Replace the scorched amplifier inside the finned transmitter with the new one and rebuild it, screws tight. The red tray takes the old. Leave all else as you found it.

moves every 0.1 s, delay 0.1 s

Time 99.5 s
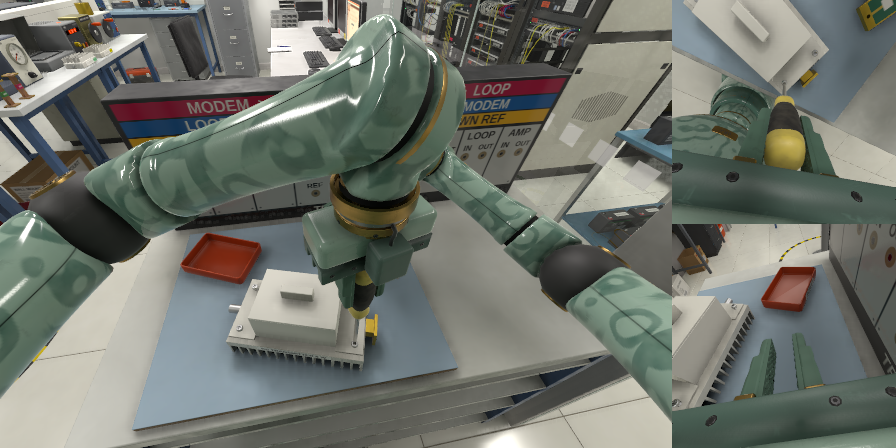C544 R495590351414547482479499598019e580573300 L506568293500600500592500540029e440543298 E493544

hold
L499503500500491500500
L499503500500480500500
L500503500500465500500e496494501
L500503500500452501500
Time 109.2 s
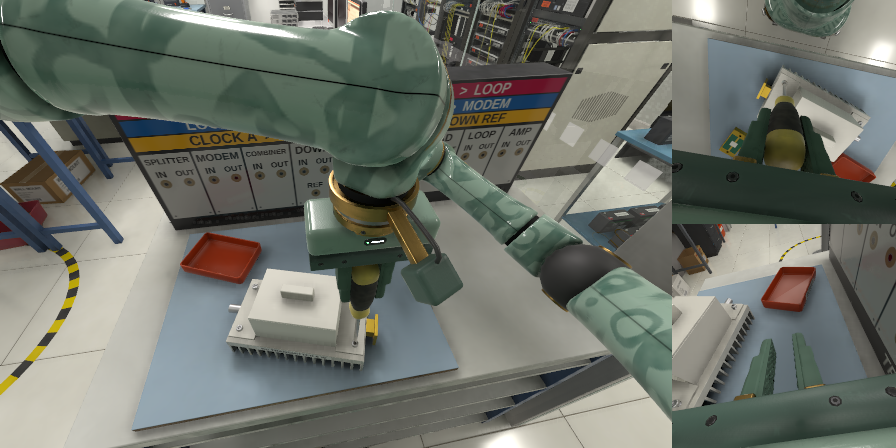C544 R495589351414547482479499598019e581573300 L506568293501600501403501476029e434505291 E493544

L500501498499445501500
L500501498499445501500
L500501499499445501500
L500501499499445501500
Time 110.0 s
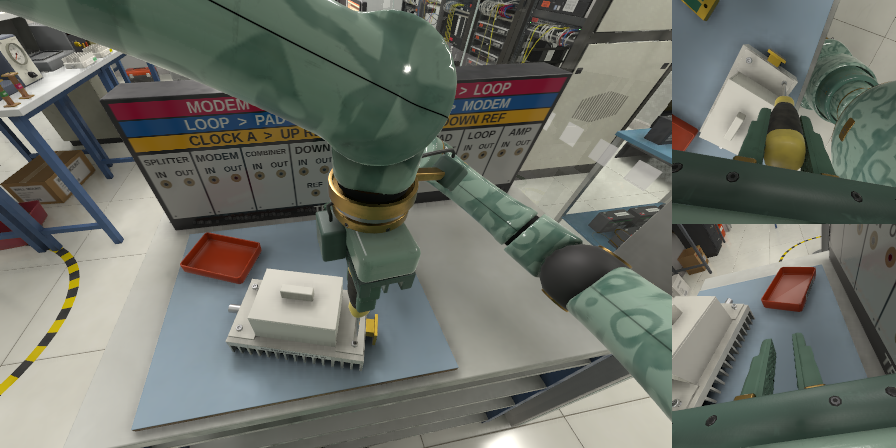C544 R495589351414547482479499598019e580573300 L506568293500600501533500405029e441485278 E493544

L500501499499445500500e501500500
L500501499500445500500e500501501
L500501499500446501500e500502502
L500501499500445500500e500502501
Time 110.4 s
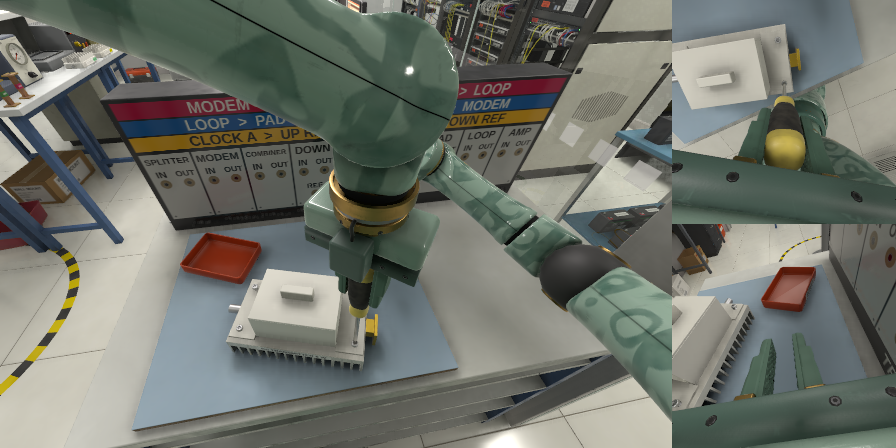C544 R495590351414547482479499598019e581573300 L506568293500600500591500460029e441485278 E493544

L500501499500446500500e500500500
L500501499500445500500e501500500
L500501499500445500500e503497497
L500501499500445501500
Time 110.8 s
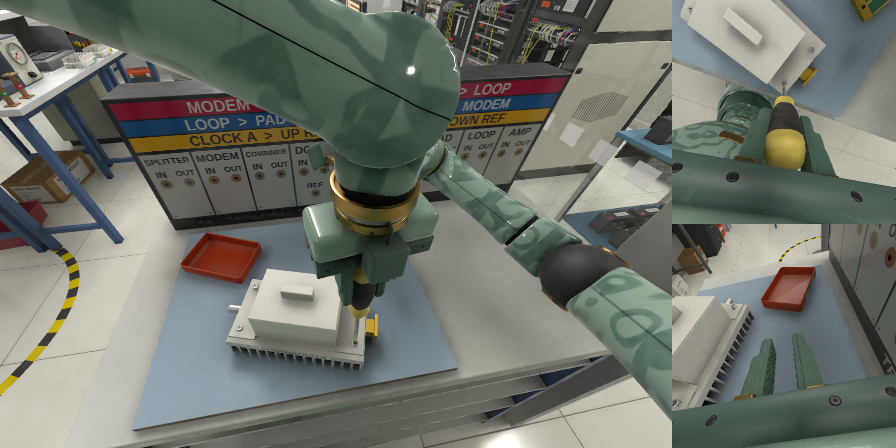C544 R495589351414547482479499598019e581573300 L506568293500600500592500540029e441485278 E493544

L500501499500445501500
L500501499500449501500
L500501499500468501500
hold
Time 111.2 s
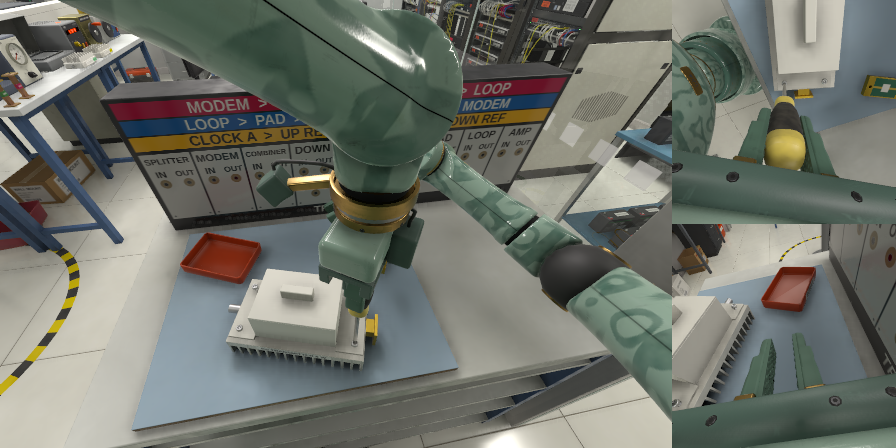C544 R495589351414547482479499598019e581573300 L506568293500600500543500591029e446479271 E493544

hold
L499501499
hold
L499497499500506500500
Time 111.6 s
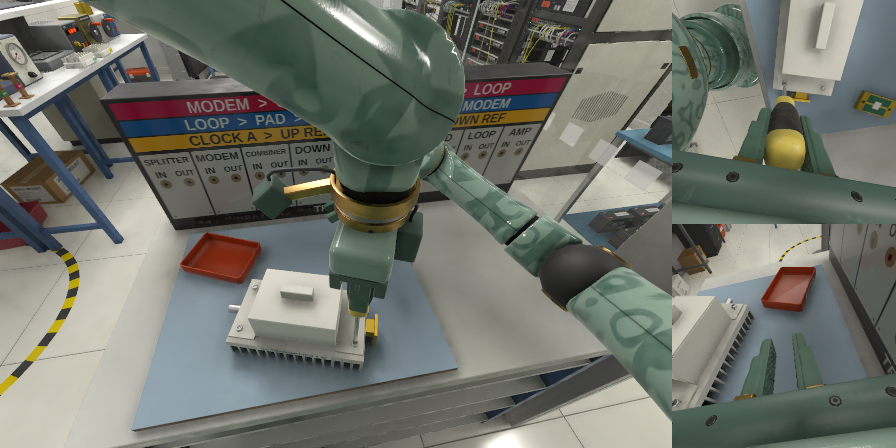C544 R495589351414547482479499598019e581573300 L506568293500600500525500597029e447478270 E493544

L499493499500513500500
L500493499500530500500
L500496499500547500500
L500499500500555500500
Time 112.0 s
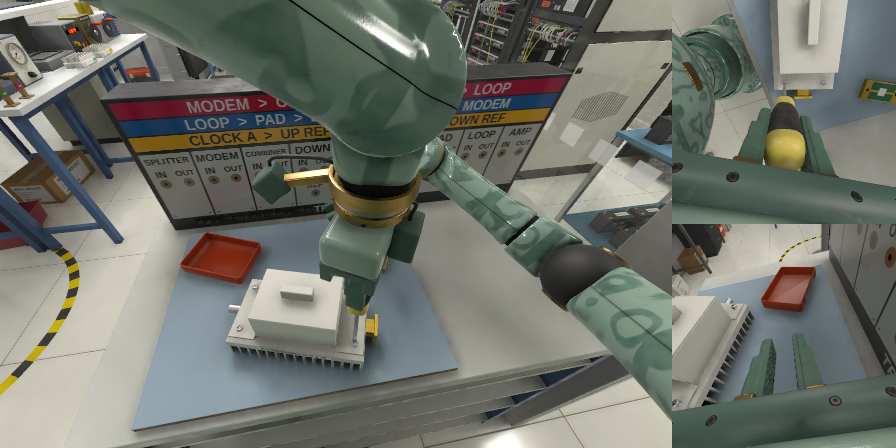C544 R495589351414547482479499598019e581573300 L506566293500600500546500589029e444479272 E493544

L500500500500556500500
L500500499499555500500
L499499499499556500500
L499499500500556499500
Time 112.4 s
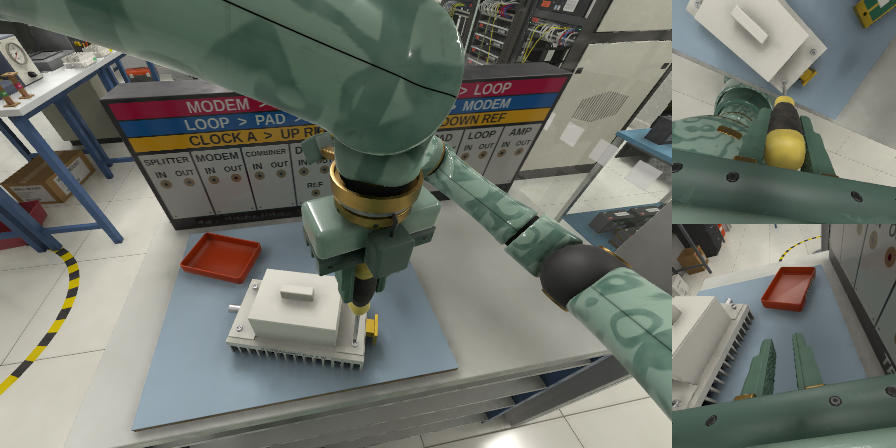C544 R495589351414547482479499598019e581573300 L506566293500600500596500526029e438490282 E493544

L499500500500555499500
L500500499500555500500
L500500499500555500500
L500499500500556500500
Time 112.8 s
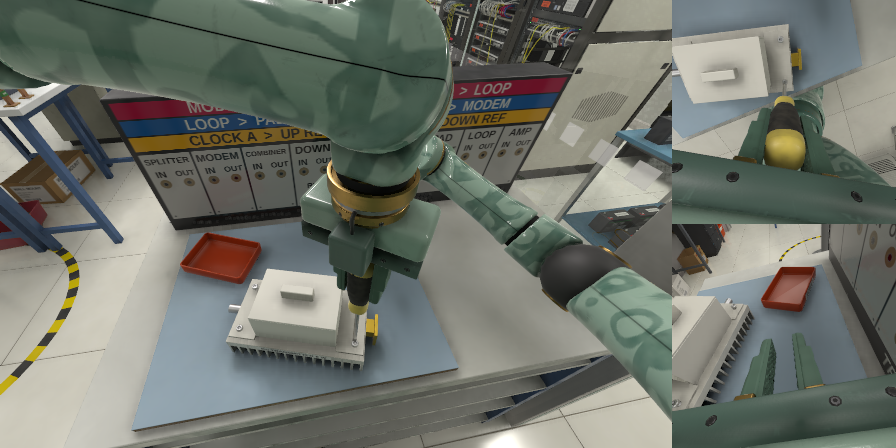C544 R495589351414547482479499598019e581573300 L506566293500600500584500445029e434501289 E493544

L500499500499556500500
L500500499499556500500
L500500499500555500500e501531510
L499500499500556499500
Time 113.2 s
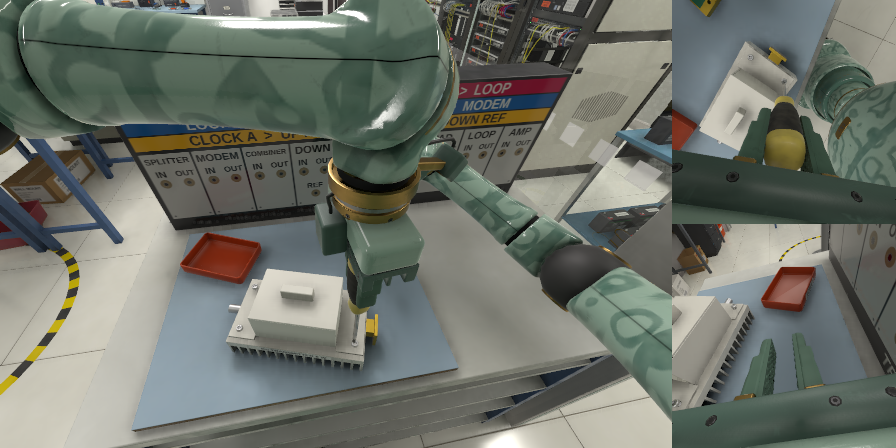C544 R495589351414547482479499598019e581573300 L506566293500600499516499401029e434513294 E493544

L499500499500556499500
L500499499500555500500
L500499499500556500500e507525504
L500500500500556500500
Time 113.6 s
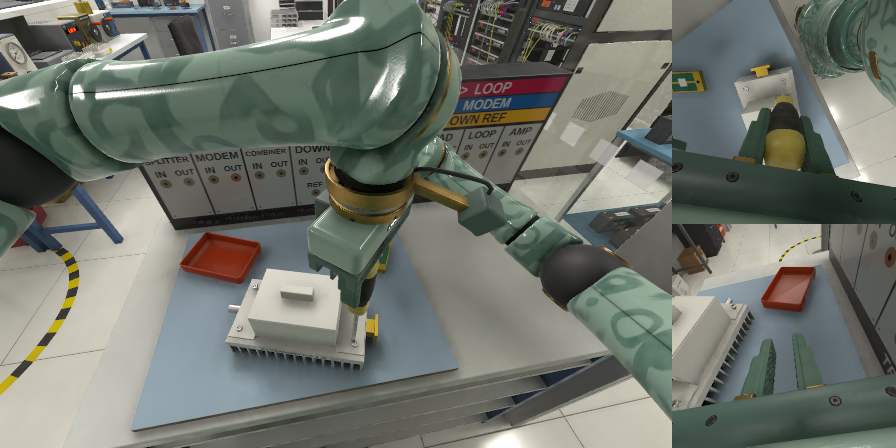C544 R495589351414547482479499598019e581573300 L505565293500600500437500422029e435524297 E493544

L500500500500555499500e504514501
L500500499500555499500e501502500
L500499499500556500500e499499500
L499500500500556500500e500500500
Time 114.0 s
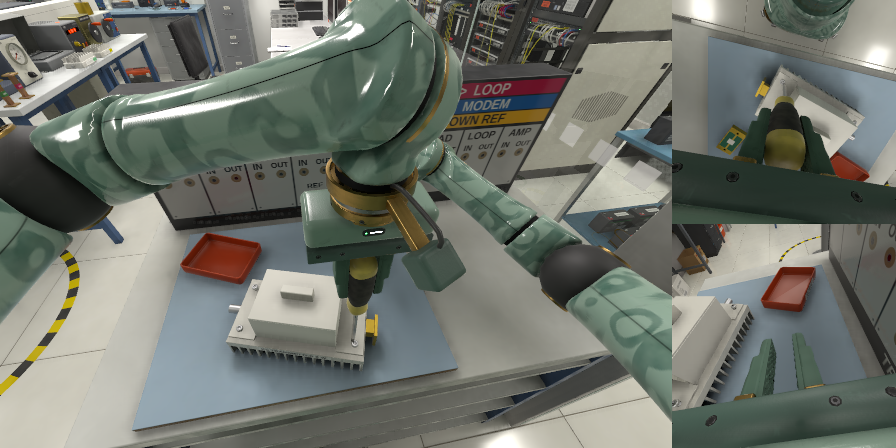C544 R495590351414547482479499598019e580573300 L505566293500600500400500494029e436532298 E493544

L500499500500556499500e500501500
L499499499500556499500e499502500
L499499499500555500500e499499500
L500499499500556500500e500499500
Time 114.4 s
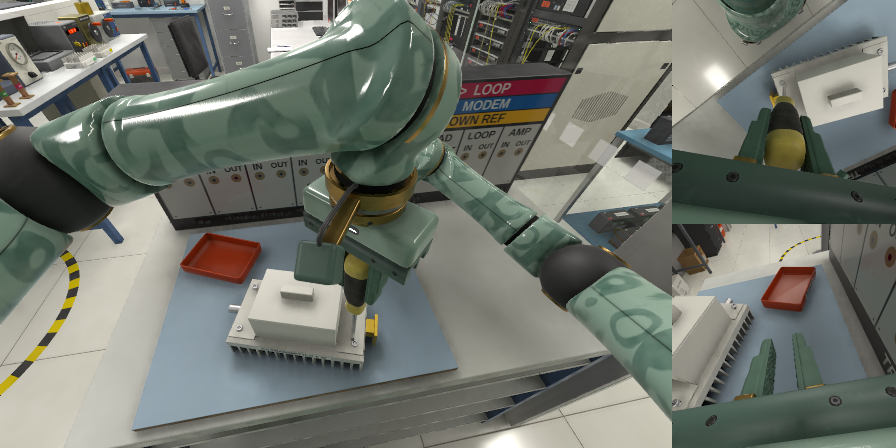C544 R495590351414547482479499598019e580573300 L505566293500600500429500570029e436532298 E493544

L500500499499555500500e500501500
L500500499499555499500e499502500
L499499500500552499500e499500500
L499499500500533500500
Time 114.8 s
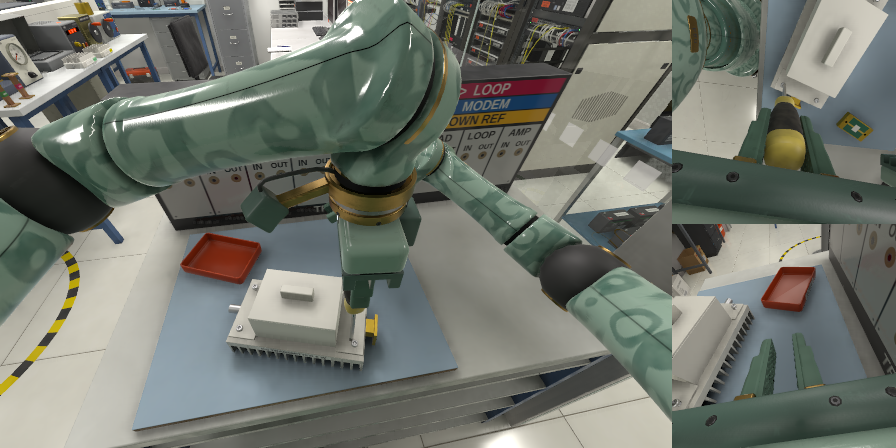C544 R495590351414547482479499598019e580573300 L505566293500600500504500600029e436532298 E493544

L500499499500512500500
hold
hold
L502501499
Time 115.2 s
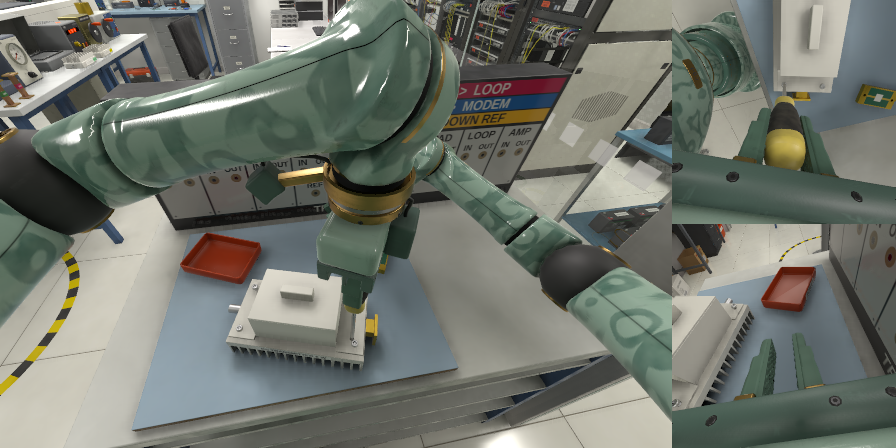C544 R495590351414547482479499598019e580573300 L505566293500600500533500594029e436532298 E493544

L504503499
L503504499
L501504499501500500500
L500504499501499500500
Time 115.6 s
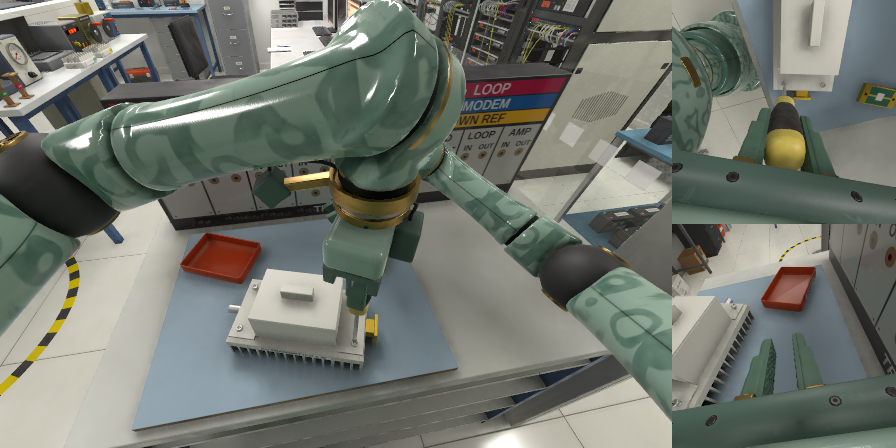C544 R495590351414547482479499598019e580573300 L506567293500600500533500594029e437533298 E493544

L500503499500496500500
L500502500500490500500
L500502500500483500500
L500502500500468500500
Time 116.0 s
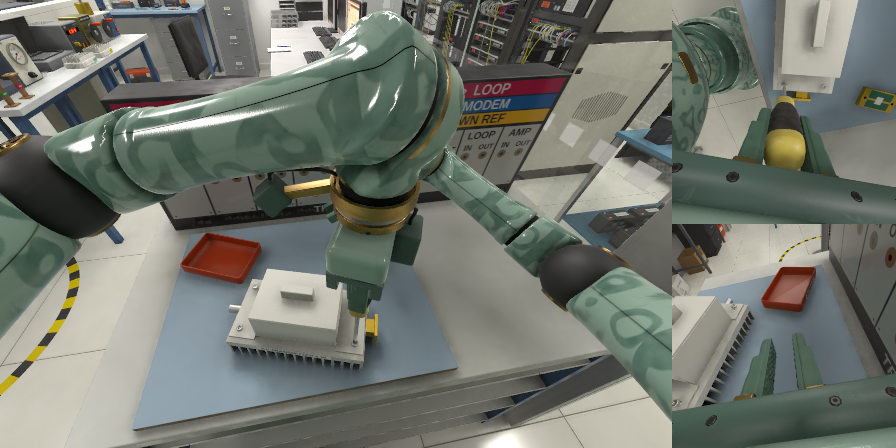C544 R495589351414547482479499598019e581573300 L506568293500600500529500596029e437533298 E493544

L500502499500453501500
L500502499500446501500
L499502499500444501500
L499502499500444501500
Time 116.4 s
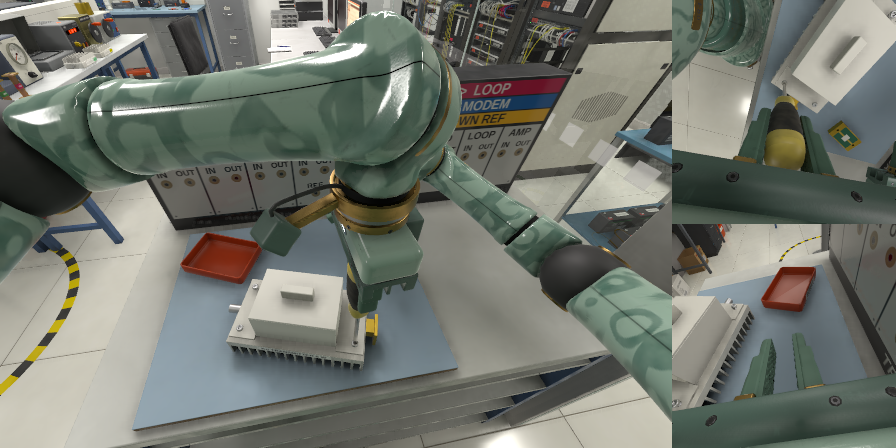C544 R495590351414547482479499598019e581573300 L506568293501600500466500594029e435525297 E493544

L499502499500444501500
L499502499499445501500
L499502499499444501500
L500502499499444501500
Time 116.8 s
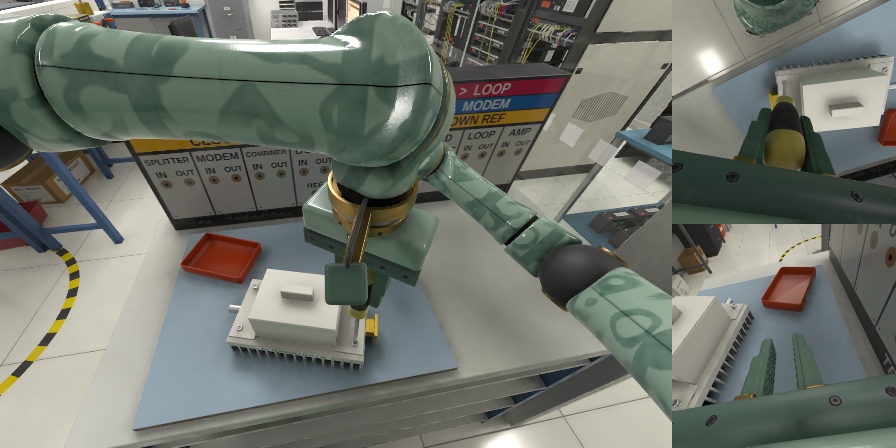C544 R495590351414547482479499598019e580573300 L506568293501600501408501538029e433513294 E493544

L500502499499444501500
L500502498499444501500
L500502498499444501500
L500502498499444501500
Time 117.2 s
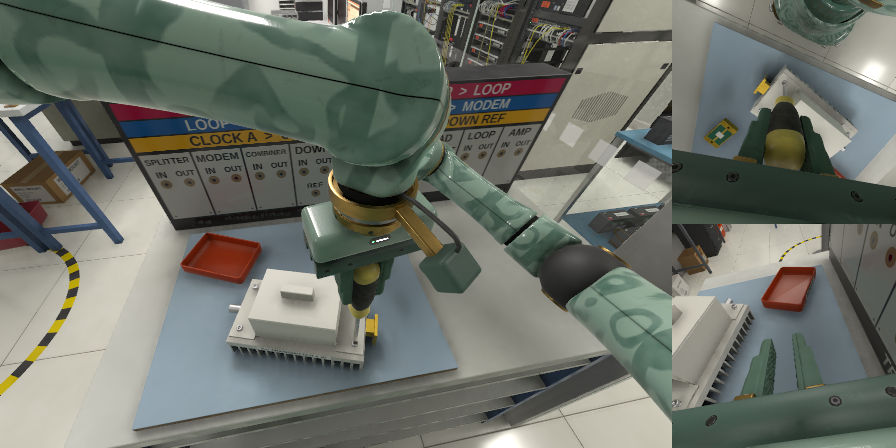C544 R495590351414547482479499598019e581573300 L506568293500600501409501458029e435501289 E493544

L500502498499444501500
L500502499500444500500
L499502499500444500500e513475481
L500502499500444500500e510484487
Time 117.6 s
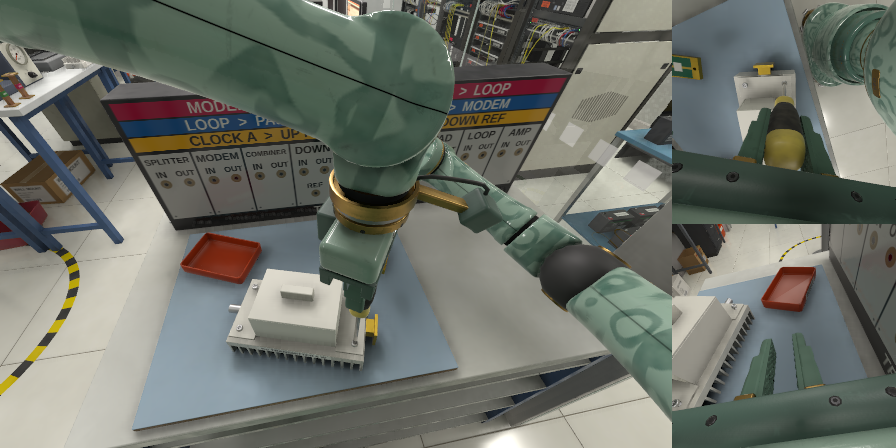C544 R495590351414547482479499598019e581573300 L506568293500600501469501405029e438490282 E493544

L500502499500444501500e505495495
L500502499499444501500e503499499
L499502500500444500500e501499499
L499502499500444500500e502499499
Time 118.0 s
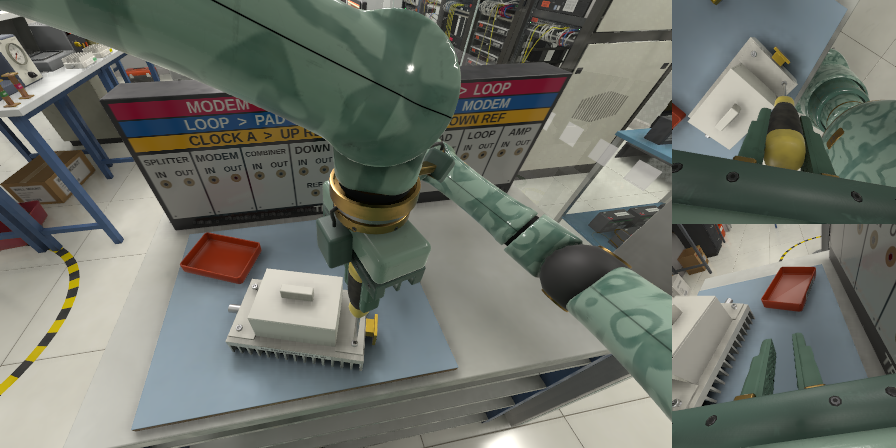C544 R495589351414547482479499598019e580573300 L506567293500600501540501408029e441485278 E493544

L500502499500444500500e500502502
L500502500500445500500e500502502
L500502500500445500500e501501501
L500502500500444500500e501500500
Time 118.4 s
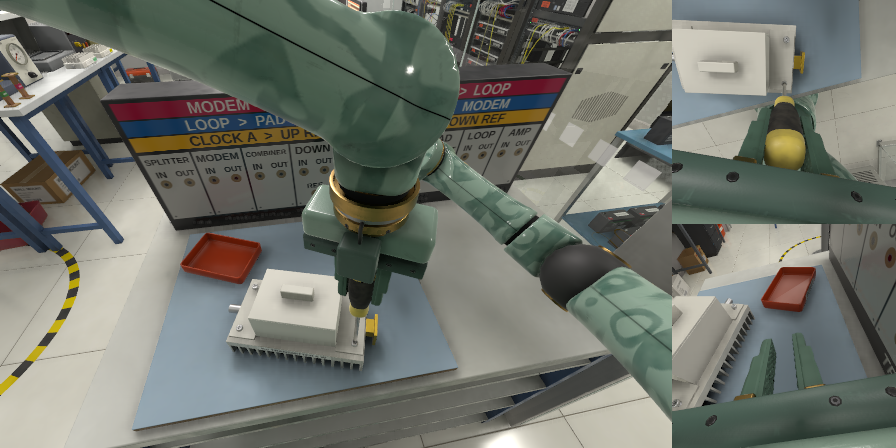C544 R495589351414547482479499598019e580573300 L506568293500600500597500477029e441485278 E493544

L500502499500444500500e500500500
L499502499500444500500e505494494
L499502499500444500500
L500502499500444501500
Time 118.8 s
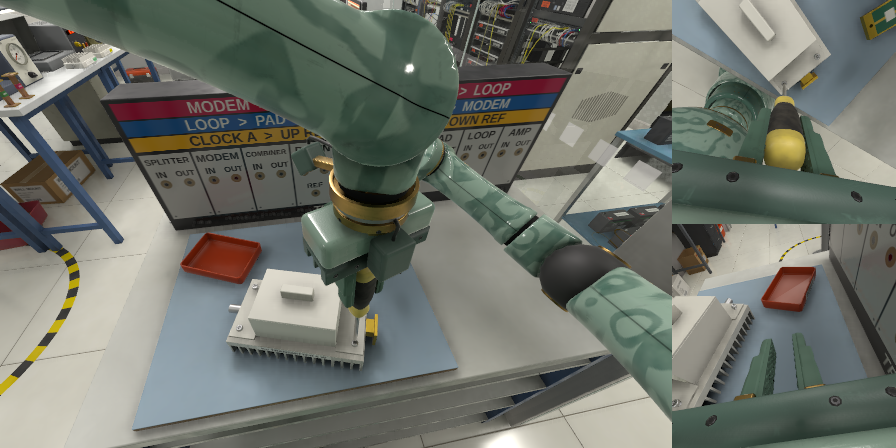C544 R495590351414547482479499598019e581573300 L506568293500600500583500556029e442484277 E493544

L500502499501447501500e515487485
L500502500501466501500
hold
hold
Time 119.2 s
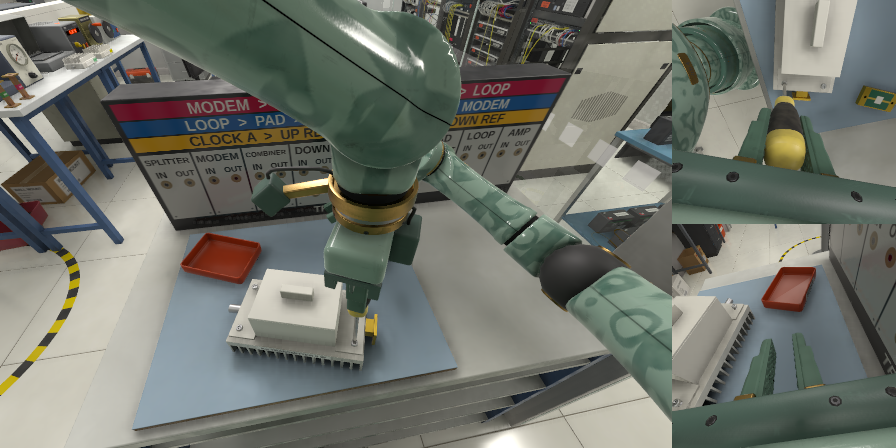C544 R495590351414547482479499598019e580573301 L506568293500600500528499596029e446479271 E493544

hold
L499498500500504501500
L499494500500512501500
L499493499500530500500
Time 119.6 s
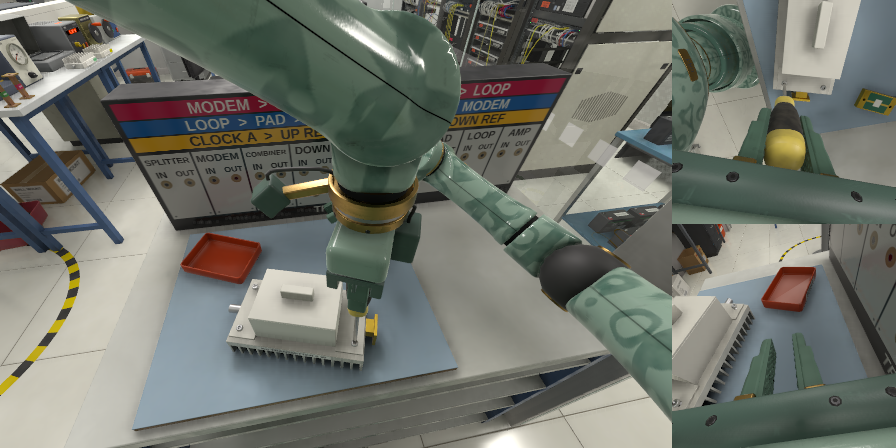C544 R495590351414547482479499598019e580573300 L506568293500600500528500596029e446479271 E493544

L500497499500547500500
L500499499500554500500
L500499500500555500500
L500500500500555500500
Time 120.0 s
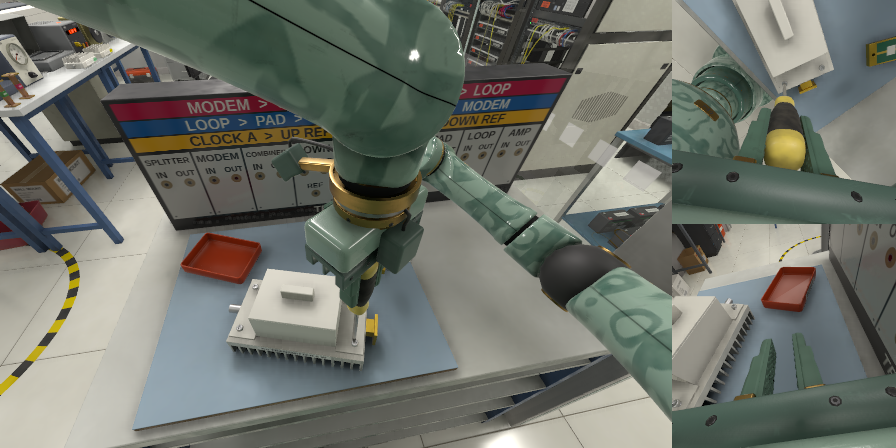C544 R495590351414547482479499598019e581573300 L506566293500600501578500562029e440485278 E493544

L500500499499555500500
L500500499499556500500
L500499500500556500500
L499499500500555500500
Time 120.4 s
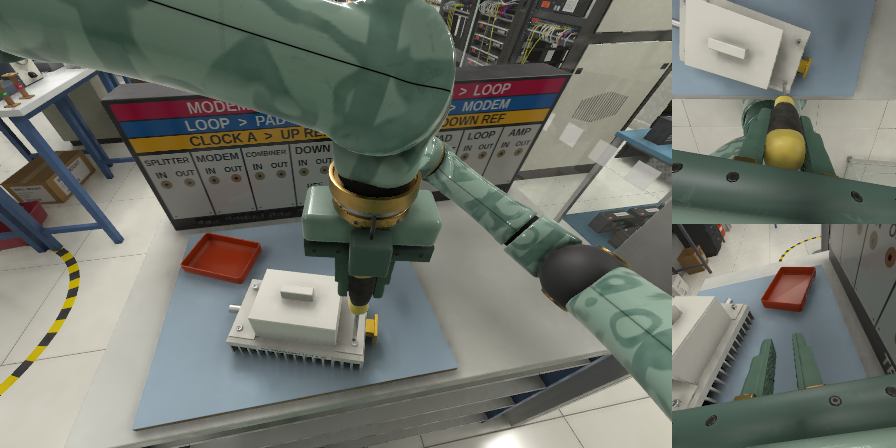C544 R495590351414547482479499598019e580573300 L506566293500600500599500483029e436496286 E493544

L499500499499555500500
L500500499499556500500
L500500499500556500500e499530512
Re498502500 L500500499500556500500
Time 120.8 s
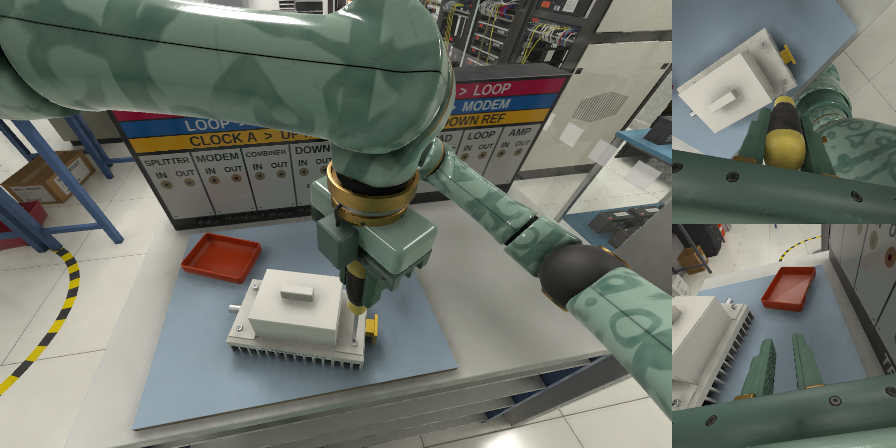C544 R495590351414547482479499598019e581573300 L506566293500600500554500416029e434508292 E493544

L500500500500555500500
L499500500500555500500
R500499500500500500500 L499499499500556500500
L500499499500556500500e505528505
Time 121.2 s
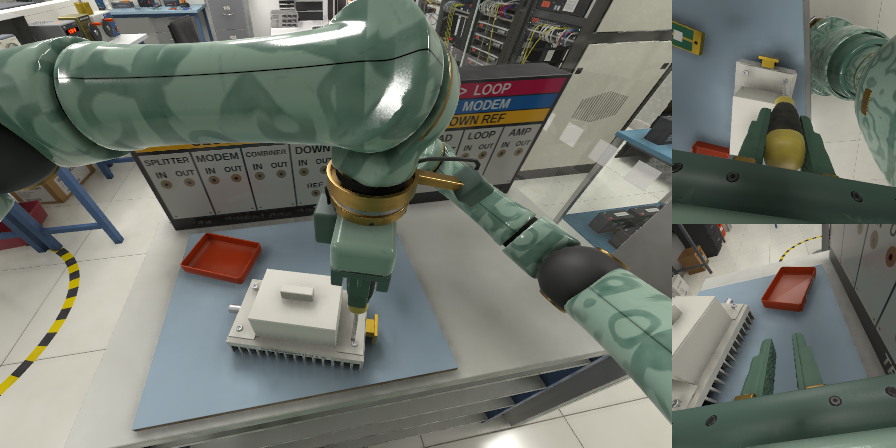C544 R495590351414547482479499598019e580573300 L506566293500600500484500401029e434520296 E493544

L500499499500555500500
L500500500500556500500
L500500499500556500500e502513502
L500500499500556500500e500502501
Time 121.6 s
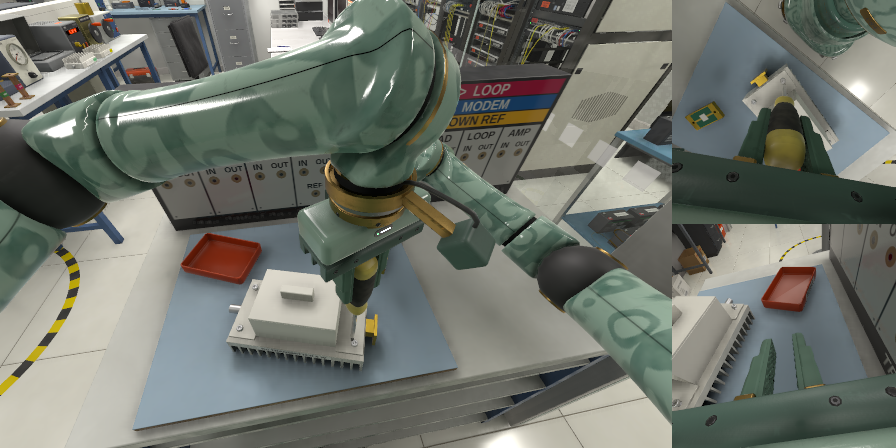C544 R495590351414547481479500598019e580573300 L505566293500600500411500455029e436531298 E493544

L499499499500555500500e498497500
L499499500500555500500e499500500
L499499500500555500500e499502500
L500500500499556500500e499500500
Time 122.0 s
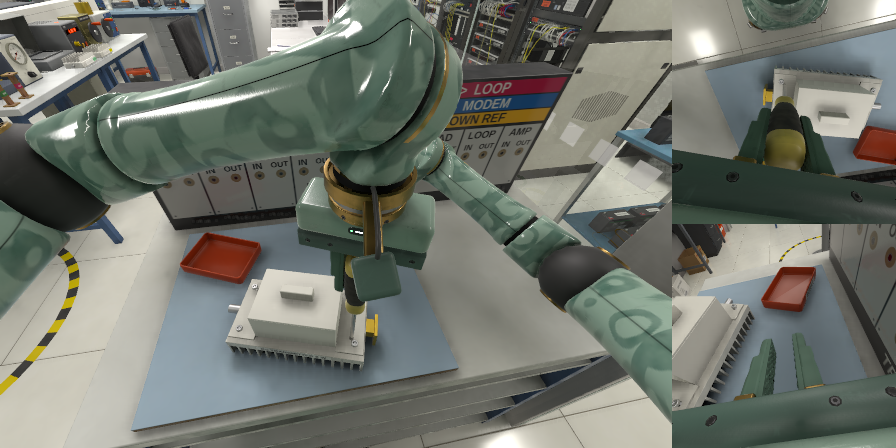C544 R495589351414547482479499598019e580573300 L505565293500600501407499536029e436531298 E493544

L500500499499556500500e499497499
L499499499500555500500e499500500
R500499499 L499499499500555499500e499502500
L499500500500556500500e500501500
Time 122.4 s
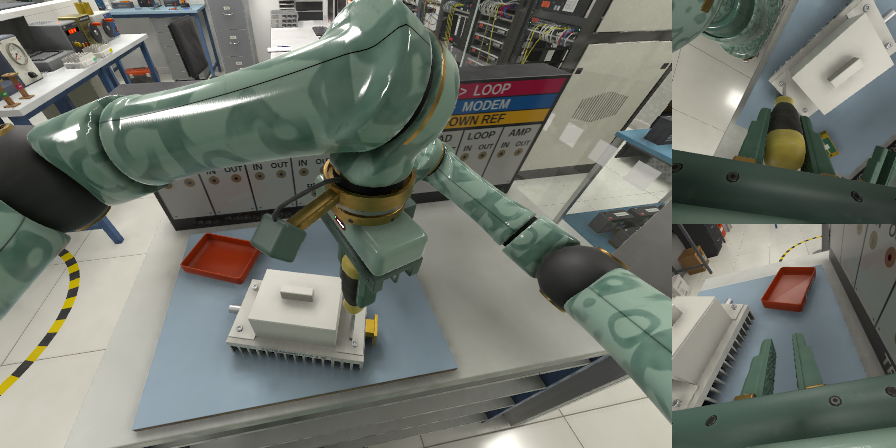C544 R495590351414547482479499598019e580573300 L505566294500600501464499593029e436532298 E493544

L500499500500552500500e501501500
L500499499500533500500
L500499499500512500500
hold
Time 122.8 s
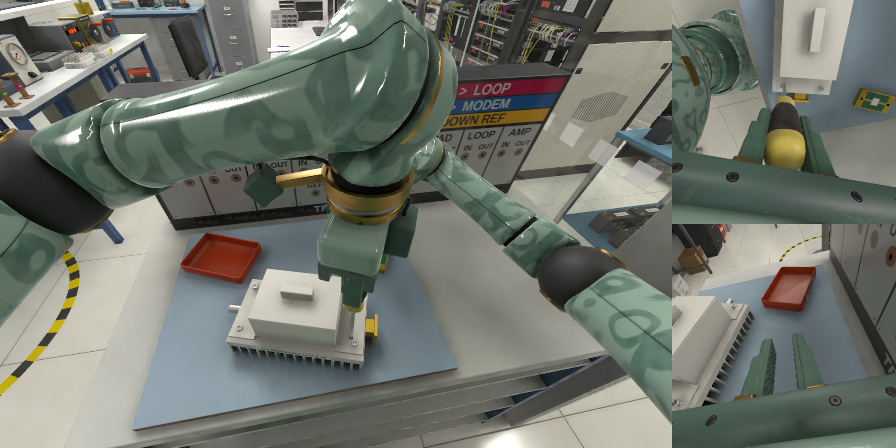C544 R495590351414547481479499598019e580573300 L505566294500600501532500595029e436533298 E493544

hold
L503501498
L505502497499500500500
L504503498
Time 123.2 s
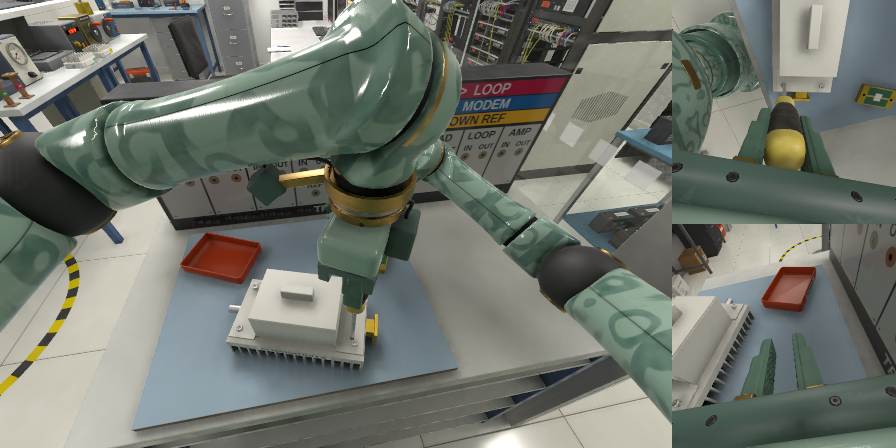C544 R495590351414547481479499598019e580573300 L505566293500600500534500594029e436533298 E493544

L502503499
L500504499500498500500
L499504499501496500500
L500502499500491500500
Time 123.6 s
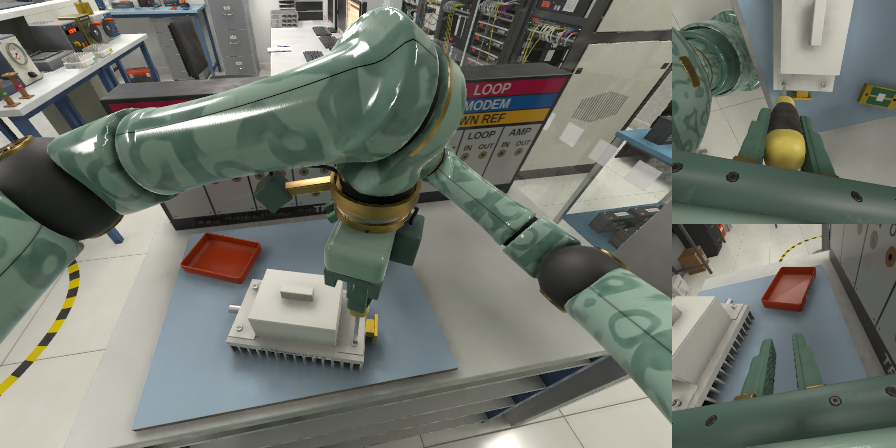C544 R495590351414547481479499598019e580573300 L506568293500600500532500595029e437534298 E493544

L500502500499483500500
L500502500499467500500
L500502499500453500500
L500502499500446501500
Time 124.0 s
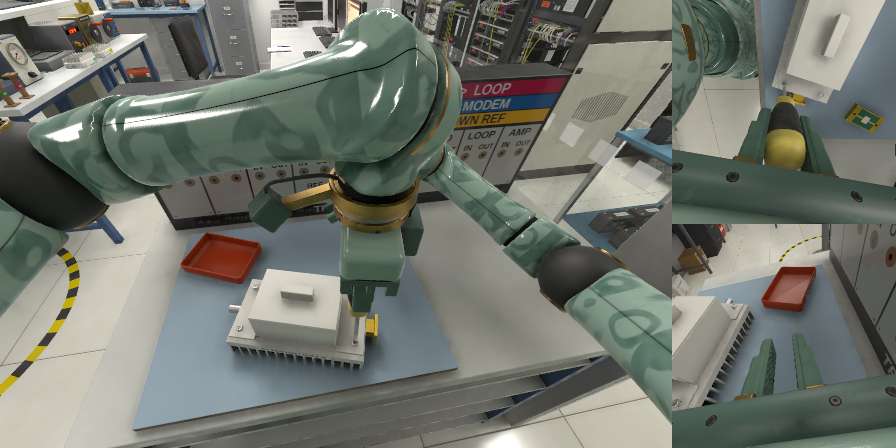C544 R495590351414547481479499598019e580573300 L506568293501600500496500600029e436531298 E493544

L499502499500444501500
L499502500499443501500
L499502499499444501500
L500502499499445502500
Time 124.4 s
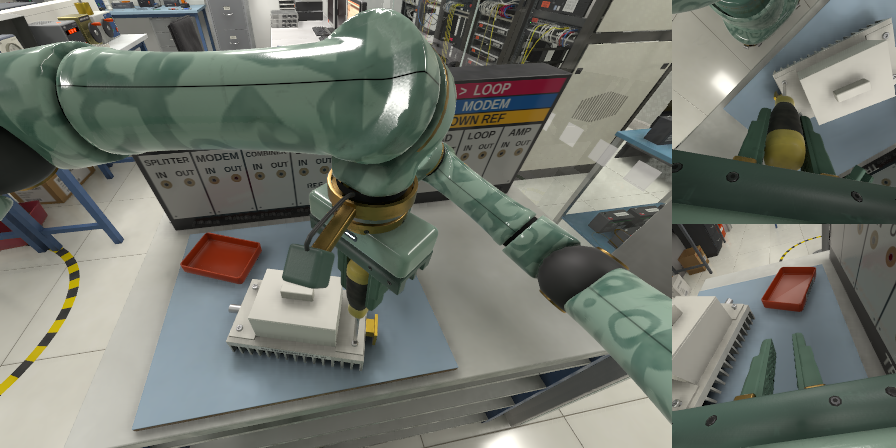C544 R495590351414547481479499598019e580573300 L506568293501600500424501565029e434519296 E493544

L500502499499444502500
L499502498499444501500
L499502498499444501500
L499502498499444501500
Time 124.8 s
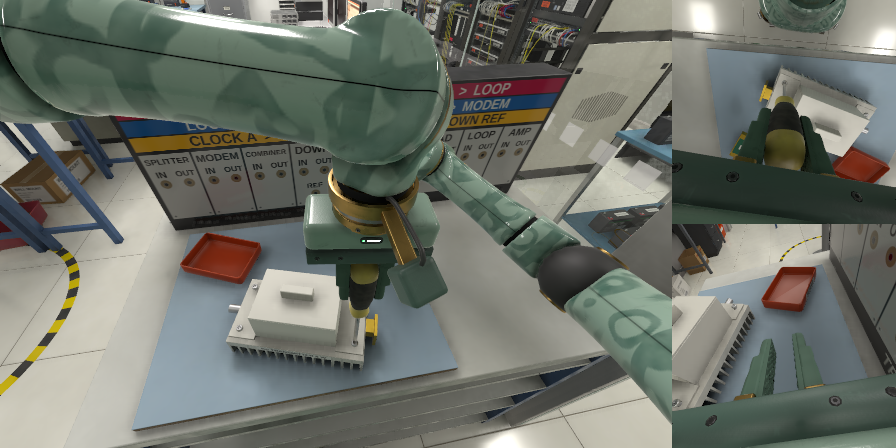C544 R495590351414547481479499598019e580573300 L506568293501600501401501489029e434507292 E493544

L500502498499444501500
L500502498499444501500
L500502499499444501500
L500502499499444501500
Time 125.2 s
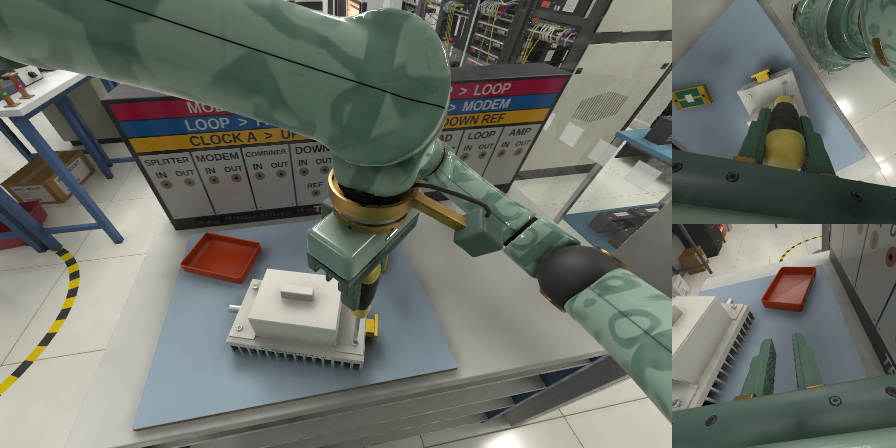C544 R495590351414547481479499598019e580573300 L506567293500600501442501419029e436495286 E493544

L500502499499444501500
L499502499499443500500e510483486
L499502498500444500500e505492493
L500502498500445501500e502500500
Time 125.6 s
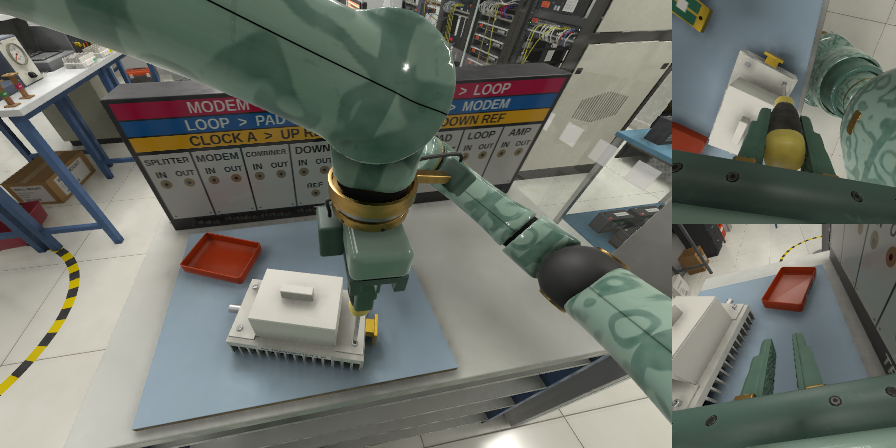C544 R495589351414547481479499598019e580573300 L506567293501600501521500402029e440486279 E493544

L500502499499444501500e501502502
L500502500499444500500e501501501
L500502499499444500500e501500500
L500502499500444500500e501499499
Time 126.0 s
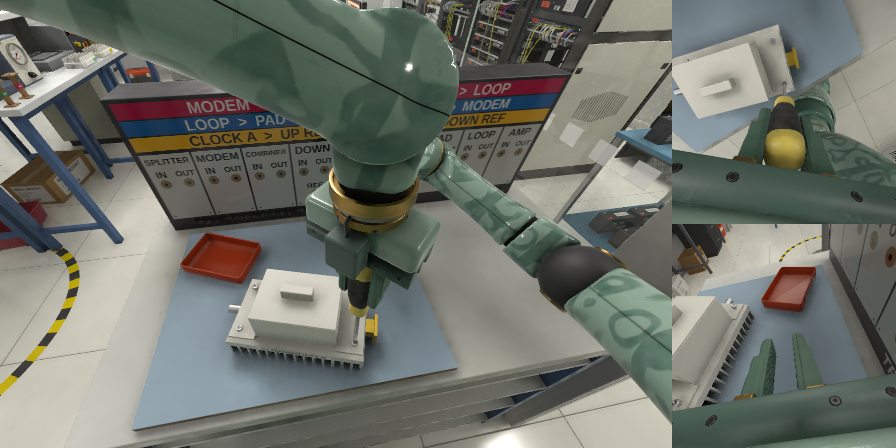C544 R495589351414547482479499598019e580573300 L506567293500600500586500449029e441486278 E493544

L500502499500444500500e500502502
L500502499500444500500e499503503
L500502500500444500500e500501501
L500502500500444500500e505495495
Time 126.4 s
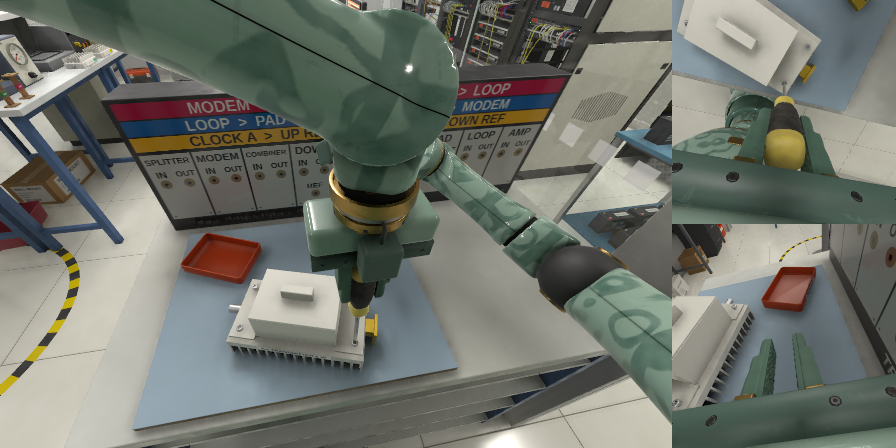C544 R495590351414547482479499598019e580573300 L506568293500600500598500518029e441486278 E493544

L500502499500444500500
L500502499500444501500
L500502499500448501500
L500502499500468501500
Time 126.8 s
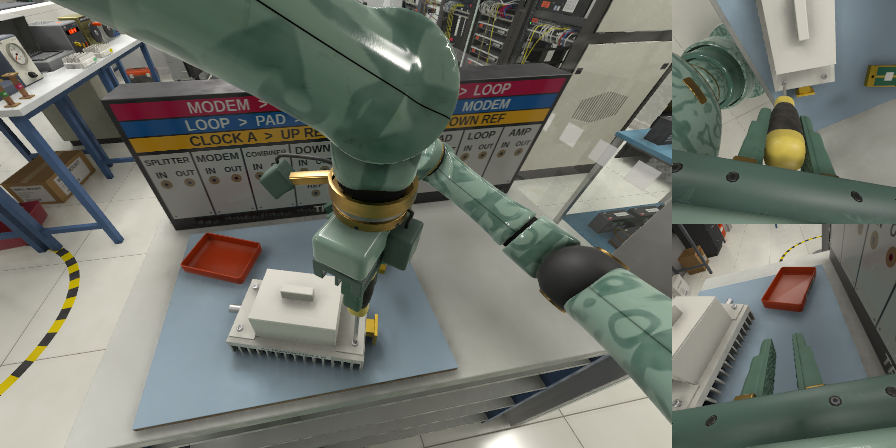C544 R495590351414547481479499598019e580573300 L506567293500600500544500590029e444480273 E493544

L499502500500487501500
L499502500500497500500
hold
hold
